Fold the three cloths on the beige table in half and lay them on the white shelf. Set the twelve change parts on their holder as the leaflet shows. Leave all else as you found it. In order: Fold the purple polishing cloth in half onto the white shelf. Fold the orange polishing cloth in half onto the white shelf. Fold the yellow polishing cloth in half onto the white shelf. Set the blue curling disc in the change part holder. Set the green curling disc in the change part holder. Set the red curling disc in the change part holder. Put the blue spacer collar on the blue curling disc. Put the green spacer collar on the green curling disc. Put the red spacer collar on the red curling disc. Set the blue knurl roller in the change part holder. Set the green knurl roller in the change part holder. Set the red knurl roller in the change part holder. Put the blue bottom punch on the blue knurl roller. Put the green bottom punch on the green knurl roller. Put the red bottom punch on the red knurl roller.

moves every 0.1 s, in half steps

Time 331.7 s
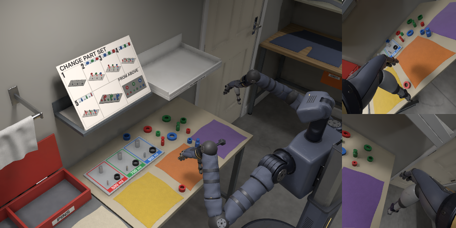C538 R602796675500600500440500580096t515488623i521606624m504606625r487607622l472604602e686788669 L541815557500600500560500420096t515512623i521394624m504394625r487393622l472396602e565820480

hold
Le500506507
Le498516516
Le498522523
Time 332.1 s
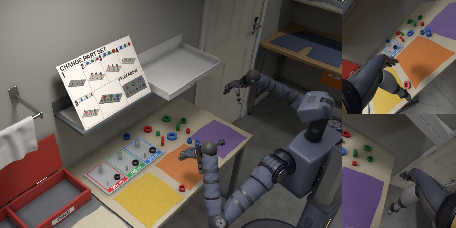C538 R602796675500600500440500580096t515488623i521606624m504606625r487607622l472604602e686788669 L541815557500600500560500420096t515512623i521394624m504394625r487393622l472396602e565822481

Rt500504501i500496501m500496500r500496500l500497502 L503500502t500496501i500504501m500504500r500504500l500503502e496520522
R497500498500492500500t500511501i500488501m500488500r500488500l500491505 L514500518500506500500t500489501i500512501m500512500r500512500l500509505e492494507
R492500494502484501500t500511501i500486501m500488500r500488500 L527500538499512502500t500489501i500513501m500512500r500512500e486466489
R487502490502478501500t500512500i500489500m500488500r500489500l501491504 L541500556500518503500t500487500i500511500m500512500r500512500l501509504e477450490
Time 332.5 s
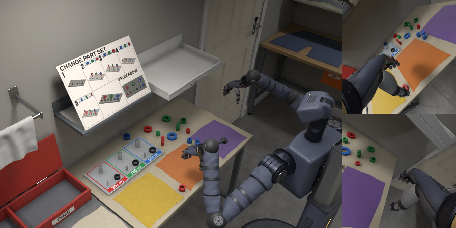C538 R601796674500600501434499575079t515499624i521592626m504594625r488595622l472596607e686788669 L545815563499600500555500416079t515501624i521407626m504406625r487405622l472404607e563820483

R484506488503472500500t500508500i500495500l501492503 L550500567502524501500r500506500l501508503e470442500
R481508488503468500500t500511501i500496500m500497500r500493500 L552502574502526501500t500490501i500505500m500503500r500506500e464434511
R481510488502468501500t500503500i500498500m500497500r500497500l500499501 L552502574502526501500t500497500i500502500m500503500r500503500l500501501e463432520
R483512490502472501500t500505500i500498500m500498500r500496500l500498500 L548504566502524501500t500491500i500504500r500504500l500502500e468444526
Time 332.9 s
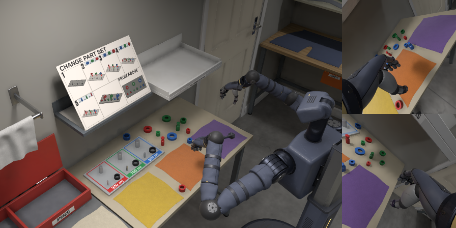C538 R597798672499600502418498558065t515508625i521587626m504589625r488588622l473590609e686790669 L556816579498600499537500407064t515491625i521413626m504411625r488412622l473410609e555806485

R484512491502474501500t501520498i500490500m500494500 L541504558503522502500t501477497i500511500m500507499e474484545
R484514491502472501500t500503500i500498500m500499500 L541504558503522502500t500498500i500502500m500502500
R483518490502470501500t500495500m500498500l500499500 L545506564502526501500t500508500m500501500l500501500
R482520491502468501500l500499500 L547508568502528501500l499497499
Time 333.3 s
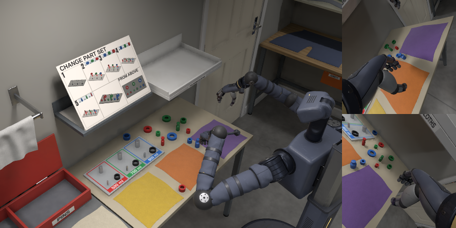C538 R593802669498600504408497538058t515512625i521584626m504586625r488586622l474582611e686793669 L565817592496600501520502402057t515487625i521416626m504415625r488414622l474417611e550808500

R483522492502466501500l499504499 L548508563502526501500l500501500
R483524492503466500500 L546508559500526503500l499495498
R483526490503468500500t500499500 L542510557502526504500
R482528491502468501500l500500499 L541512556502526501500
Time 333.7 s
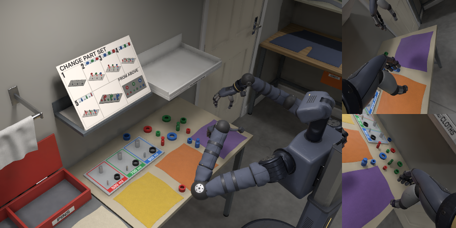C538 R589807668497600505401497514061t515509625i521585626m504585625r488586622l473585610e685796668 L575819605494600502500502400061t515491624i521416626m504415625r488414622l474417611e548816518

R480530493502468501500 L539514554502526501500
R482532494502468501500 L538514553500528503500
R483532492503468502500l499506498 L537514550500528503500
R482534494503468502500 L537516548503526502500
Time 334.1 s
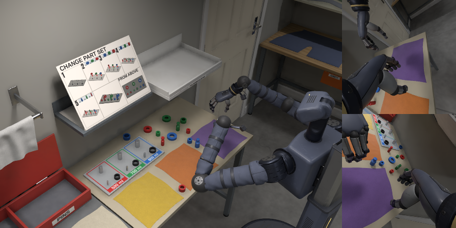C538 R585815666495600506401496488061t515509625i521585626m504585625r488586622l474582611e683800666 L583823617493600503479502402061t515491624i521416626m504415625r488414622l474416611e550819532

R484536495503468500500l498506498 L534516545503526502500
R484536495503468500500 L532516544500526503500
R482538494502466501500l500499500 L533518542500526503500
R484538495502466501500l499504499 L533520540502526501500
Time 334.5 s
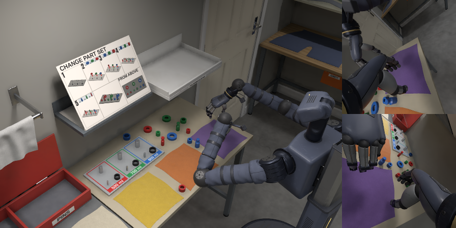C538 R581822665494600506406496467061t515509625i521585626m504585625r488586622l473583611e679803664 L590826626492600505462502408061t515491624i521416626m504415625r488414622l474416611e553822543

R484538495503468500500 L531522538502526501500
R482540497503468500500 L528526536500526503500
R482546497504468501500l500500499 L526530535500524503500
R484554498506468499500l500500499 L523542532500522503500
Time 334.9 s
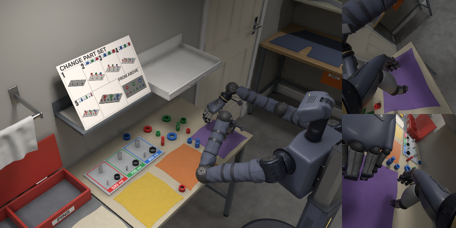C538 R577833664492599507419497442061t515509625i521585626m504585625r488586622l473584611e673805660 L597833635491599507443501418061t515491624i521416626m504415625r488414622l474416611e557824550

R486564499504468498500l500500499 L523558530500520503500
R484560501503472500500l499505498 L520560523502518501500
R487548500503478500500 L514546518502514501500
R493530500503486500500 L508528509502508501500
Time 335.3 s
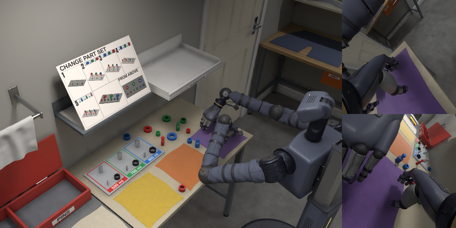C538 R574845664491599507432499427061t515509625i521585626m504585625r488586622l473584611e665806654 L600844640491599508433500426061t515491624i521416626m504415625r488414622l474416611e560828553

R498512499503494500500 L503512502
Rl500499500
R500498500l499504499
hold
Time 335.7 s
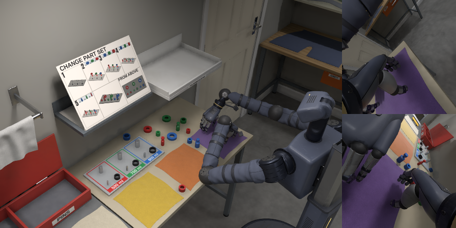C538 R574845665491599508432500426061t515509625i521585626m504585625r488586622l473583611e664806653 L601845640491599508433500426061t515491624i521416626m504415625r488414622l474416611e561829553

R500506500499500502500 L500508500
R500520500498500503500l500500499 L500522500501500498500
R499528502l500500499 L500528500502500497500
R499526502l500500499 L500524500
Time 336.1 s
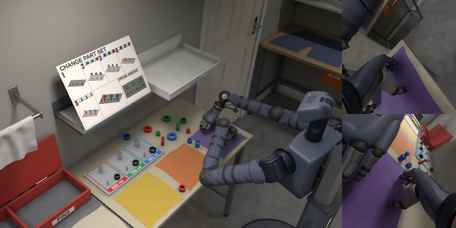C538 R573850665490599507432498426061t515509625i521585626m504585625r488586622l474582611e664808653 L601850640492599510433502426061t515491624i521416626m504415625r488414622l474416611e561831551

R500516500l499505498 L498514499
R501508498l499505498 L501508498
L501506498
R502506501 L500506500t500501500
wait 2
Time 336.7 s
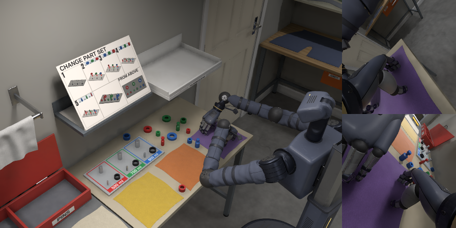C538 R574851664490599507433499426061t514509625i521585626m504585625r488586622l474583611e664809652 L601851640492599510433502426061t514491624i521415626m504415625r488414622l474416611e562832550

Rt501504500i500496500m500495500r500495500l499502498 Lt501495500i500504500m500505500r500505500l499498499
Ll499498499
Rm500495500r500495500 Li500504500m500505500r500505500l499497498
Rt501505500i500496500m500495500r500495500l500497500 Lt501495500i500504500m500505500r500505500l499497498
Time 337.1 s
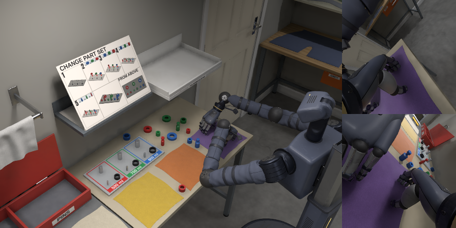C538 R574851664490599507433499426057t514509624i521584626m504580625r488580622l473585609e665809652 L601851640492599510433502426057t514490624i521416626m504420625r488420622l474418611e562832550

Ri500496500m500495500r500495500l500494500 Lm500505500r500505500l499496498
Rt501500500i500495500m500495500r500495500 Lt501499500i500505500m500505500r500505500l499494498
Rm500495500r500495500l500496500 Lm500505500r500505500l499492498
Ri500495500m500495500r500495500l500495500 Lm500505500r500505500
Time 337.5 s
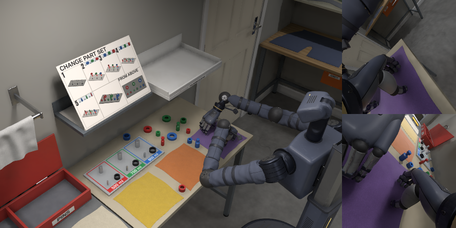C538 R574851664490599507433498426054t514509624i521582626m504573625r488574622l473578609e665809652 L601851640492599510433502426054t514491624i521417626m504427625r488426622l473413610e562832550

Ri500495500m500495500r500495500l500495500 Lm500505500r500505500
Rm500495500r500495500l500495500 Lm500505500r500505500
Ri500495500m500495500r500495500l500495500 Li501500500m500505500r500505500
Rm500495500r500495500l500495500 Lm500505500r500505500
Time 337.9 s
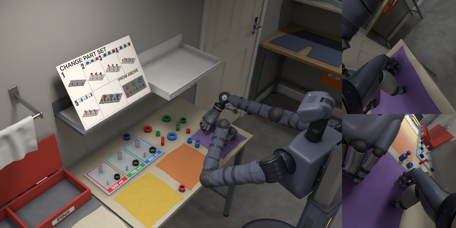C538 R573851664490599507433498426050t514509624i521580626m504566625r488567622l473571609e665809652 L601851640492599510433502426050t515491624i521417626m504433625r488433622l472410609e562832550

Ri500495500m500495500r500495500l500495500 Lm500505500r500505500
Ri500495500m500495500r500495500l500495500 Lm500505500r500505500
Ri500494500m500495500r500494500l500495500 Lm500505500r500505500
Rm500495500r500494500l500495500 Lm500505500r500505500
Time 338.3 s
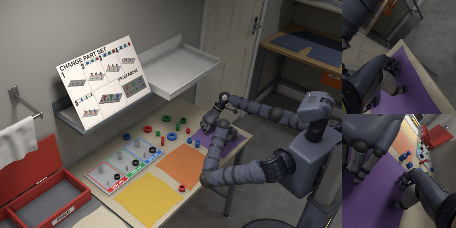C538 R573851664489599507433498426046t514509624i521579626m504560626r488560622l472565609e665809652 L601851640492599510433502426047t515490624i521417626m504440625r488439622l472410609e562832550

Ri500493499m500495500r500494500l500495500 Lm500505500r500505500
Rm500494500r500494500l500495500 Lm500505500r500505500
Rm500494500r500494500l500495500 Lm500505500r500505500
Ri500495500m500494500r500494500l500495500 Lm500505500r500505500
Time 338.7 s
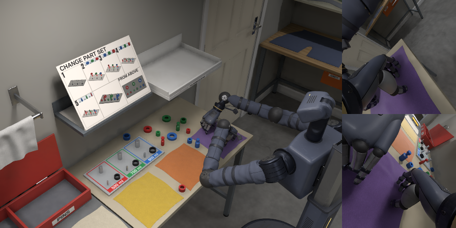C538 R574851664490599507433498426039t514509624i521574625m504553626r488553622l472558609e665809652 L601851640492599510433502426044t515490624i521417626m504446625r488445622l472410609e562832550

Rm500494499r500494500l500495500 Lm500505500r500505500
Ri500495500m500494499r500495499l500495500 Lm500505500r500506500
Ri500494500m500496500l500495500 Lm500505500r500506500
Rl501495500 Lt501482499i500508500m500503498r500489500
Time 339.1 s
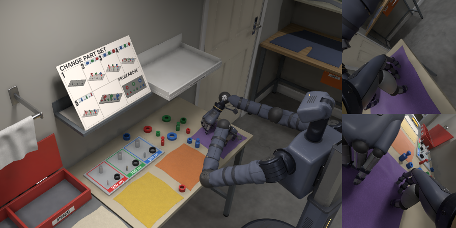C538 R573851664489599507433498426035t515509624i521573626m504547625r488547621l472552609e665809652 L601851640492599510433502426041t515490624i521417626m504452626r488451622l472410609e562832550

Ri500493499 Lt502466494i499516498m500506496r500488499l500501500
Ri500492499 Lt504454486i499524496m501509494l500502501
R502506504l500499500 Lt504465486i499524494m501510495r500502500
Lt502481491i500518495m501507497r500507500l500502501
